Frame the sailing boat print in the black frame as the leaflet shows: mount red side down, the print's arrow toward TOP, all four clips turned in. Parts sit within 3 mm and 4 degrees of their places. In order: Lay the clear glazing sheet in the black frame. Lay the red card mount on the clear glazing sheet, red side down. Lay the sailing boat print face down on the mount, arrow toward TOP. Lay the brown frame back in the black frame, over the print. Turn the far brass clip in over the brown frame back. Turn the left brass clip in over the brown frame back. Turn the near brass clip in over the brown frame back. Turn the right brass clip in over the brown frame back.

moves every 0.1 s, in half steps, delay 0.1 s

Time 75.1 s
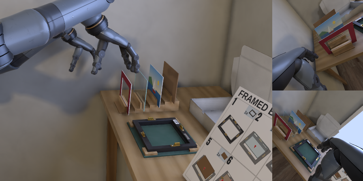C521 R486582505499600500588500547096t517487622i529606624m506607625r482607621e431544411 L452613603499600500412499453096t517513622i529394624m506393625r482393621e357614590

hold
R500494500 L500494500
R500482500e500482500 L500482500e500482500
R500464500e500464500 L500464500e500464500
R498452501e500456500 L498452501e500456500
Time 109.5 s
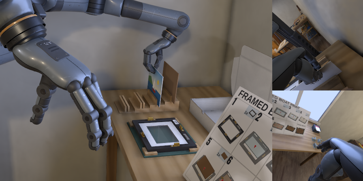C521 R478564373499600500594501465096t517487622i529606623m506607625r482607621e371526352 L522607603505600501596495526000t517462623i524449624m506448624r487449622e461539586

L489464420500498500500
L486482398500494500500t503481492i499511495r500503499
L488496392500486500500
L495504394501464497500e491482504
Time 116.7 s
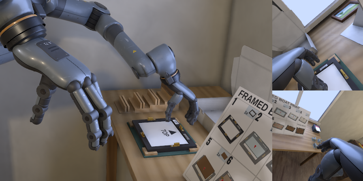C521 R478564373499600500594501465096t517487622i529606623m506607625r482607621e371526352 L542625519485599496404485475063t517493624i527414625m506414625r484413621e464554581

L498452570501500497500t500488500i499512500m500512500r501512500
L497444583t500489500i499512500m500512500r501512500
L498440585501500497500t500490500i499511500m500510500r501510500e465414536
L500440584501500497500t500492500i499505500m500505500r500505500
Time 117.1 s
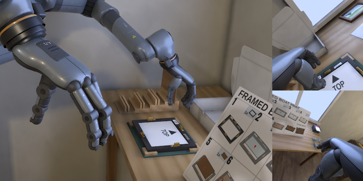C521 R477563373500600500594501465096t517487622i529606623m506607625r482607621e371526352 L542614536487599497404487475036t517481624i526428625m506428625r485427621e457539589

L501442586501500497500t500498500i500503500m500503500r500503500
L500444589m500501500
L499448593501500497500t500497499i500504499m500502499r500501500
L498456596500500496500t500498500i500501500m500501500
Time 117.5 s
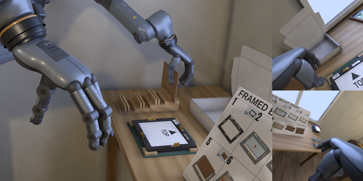C521 R478564373500600501594501465096t517487622i529606623m506607625r482607621e371526352 L542603553489599497404488476031t517478624i526431625m506430625r485430621e450524592

L500472600t500496500i500502500m500501500
L501484601501500497500t500493499i500503500m500502500
L502494599t499500500i500499500m500499500
L499502593501500497500t500502500m500499500
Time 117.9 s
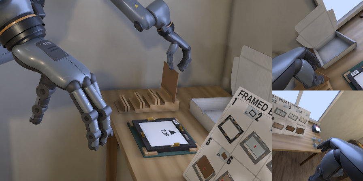C521 R477564373500600501594501465096t517487622i529606623m506607625r482607621e371526352 L542597575491600497403491476022t517472623i525434624m506432624r485430621e444508590

L500504574
L499506550501500497500
L500504526
hold
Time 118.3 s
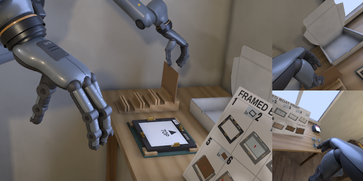C521 R478564373500600500594501465096t517487622i529606623m506607625r482607621e371526352 L542598589493600498403493476028t517475623i526431625m506431624r485430621e443505589

hold
hold
hold
hold
L498514501t500495500i500505500m500505500r500505500
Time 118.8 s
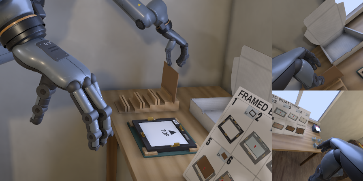C521 R478564373500600500594501465096t517487622i529606623m506607625r482607621e371526352 L543598589493600498403493476028t517475623i526431625m506431624r485430621e443505590

L499530503502498499500
L499534503i500505500m500505500r500505500
L501530502t500497500i500505500m500505500r500505500
L500526500t500497500i500505500m500505500r500505500
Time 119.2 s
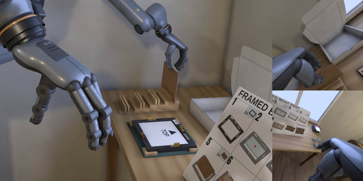C521 R477564373500600500594501465096t517487622i529606623m506607625r482607621e371526352 L542603589493600499403493475019t517471623i525436625m506436624r486435621e444508590

L500522500t500497500i500505500m500505500r500505500
L500512500t500496500i499505500m500505500r500505500
Lt500496500i499505500m500505500r500505500
Lt500496500i499506500m500505500r500505500
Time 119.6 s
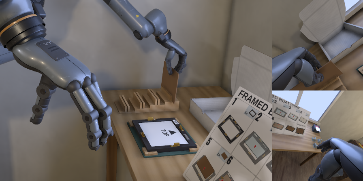C521 R478564373500600500594501465096t517487622i529606623m506607625r482607621e371526352 L543608589493600498403493475009t517468623i525442625m506442625r486441621e445512591

Lt500496500i499506500m500505500r500505500
Lt500496500m500504500r500504500
Lt500499500i500502499m500501500r500505500
Lt501492497i500505497m500501498r501506500
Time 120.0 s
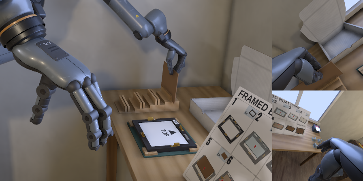C521 R477564373500600500594501465096t517487622i529606623m506607625r482607621e371526352 L543608590494600499403493475001t517464624i524447626m506447625r487447621e445512591

Lt501484494i499508496m500503497r500503499
Lt502479492i499510496m500505498r500504498
Lt502481492m500504498r500505498
Lr500504498
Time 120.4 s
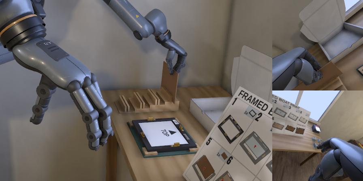C521 R478564373500600500594501465096t517487622i529606623m506607625r482607621e371526352 L543608589494600499403493475000t517463623i524449624m506448623r487449622e445512591

hold
L500494500t503481493m500503499r500505498
L500472500r500504498
L501448493
L508448462
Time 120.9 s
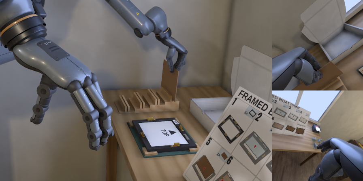C521 R478564373499600500594501465096t517487622i529606623m506607625r482607621e371526352 L543602589494600498403494475000t517463623i524449624m506448624r487449622e443508590

L514462429501500502500
L518480408501502502500
L517496400499502503500
L508508397498506505500
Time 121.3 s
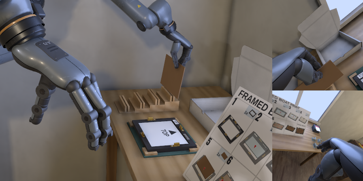C521 R477564373500600500594501465096t517487622i529606623m506607625r482607621e371526352 L546597571493600499403492476000t517463623i524448625m506448624r487450621e446512591

L494510396497510510500
L482512399496512512500
L474514400495514513500
L469516403495514513500
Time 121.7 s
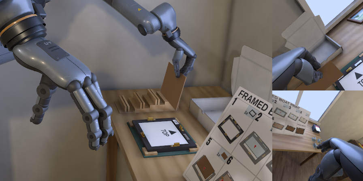C521 R477564373500600500594501465096t517487622i529606623m506607625r482607621e371526352 L543600549484599497403484485000t517463623i524448625m506448624r487450621e451523592

L469516403495514515500
L469518403495514515500e531548487
L468518405497516514500e536546483
L469518409497514514500e536550477
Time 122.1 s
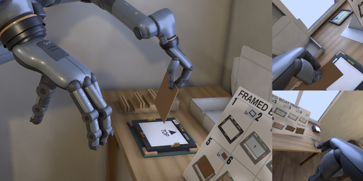C521 R478564373500600500594501465096t517487622i529606623m506607625r482607621e371526352 L535604527473596497404473496000t517463623i524448625m506448624r487450621e457534589

L472522416497512514500e538550471
L481528443499508509500
L490532471500506504500
L496522491
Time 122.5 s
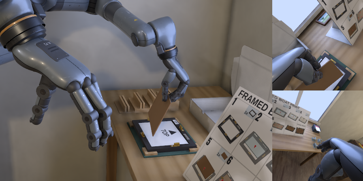C521 R478564373500600500594501465096t517487622i529606623m506607625r482607621e371526352 L530610514466594498406466503000t517463623i524448625m506448624r487450621e463543584

hold
hold
hold
L503512501500496500500
